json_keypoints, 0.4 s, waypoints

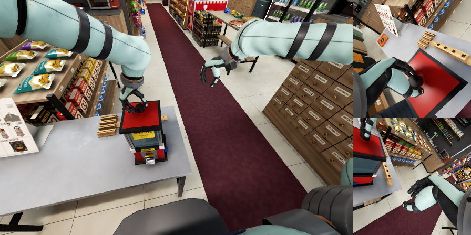R 508 -234 383, -1 0 -100, 87 49 0, 22, tips 13 22 104, 18 57 105, 4 57 105. L 479 42 329, -4 -35 -93, -13 -93 36, 39, tips 13 -14 105, 18 -65 105, 4 -65 106. Base. Head -12 45. Camera 106 -19 673, 64 -14 -75, -21 -98 1
{"right": {"points": [508.2, -233.9, 502.8, 489.1, -244.4, 382.9, 526.1, -223.5, 382.7], "thumb": [13.0, 21.6, 104.2], "index": [18.0, 56.8, 104.9], "middle": [3.9, 56.5, 105.1]}, "left": {"points": [484.4, 84.7, 440.9, 475.2, 15.1, 339.3, 482.8, 69.6, 318.3], "thumb": [12.6, -13.6, 104.7], "index": [18.1, -65.0, 105.3], "middle": [3.5, -65.2, 105.6]}, "base": [0.0, 0.0, 0.000], "head": [-0.208, 0.787]}

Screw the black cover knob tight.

{"right": {"points": [508.2, -233.3, 503.1, 489.1, -243.9, 383.2, 526.1, -222.9, 383.0], "thumb": [13.0, 21.7, 104.2], "middle": [3.9, 57.4, 105.1]}, "left": {"points": [484.1, 85.4, 440.9, 475.4, 17.9, 338.4, 481.9, 68.0, 319.1], "thumb": [12.6, -17.6, 104.7], "index": [18.1, -62.0, 105.3], "middle": [3.5, -62.2, 105.6]}, "head": [-0.206, 0.787]}
